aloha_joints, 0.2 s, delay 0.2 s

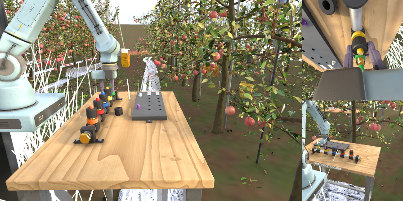R joints -23 29 -21 124 11 35 65, 466 49 941, 0 0 -100, -100 -6 0, 33. Torso joints 546. Camera 638 -800 1155, 1 95 -30, 100 -1 0
[-0.406, 0.506, -0.362, 2.166, 0.198, 0.610, 1.130, 0.45, 0.546]

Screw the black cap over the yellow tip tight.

[-0.571, 0.546, -0.612, 2.186, 0.401, 0.665, 1.803, 0.32, 0.546]
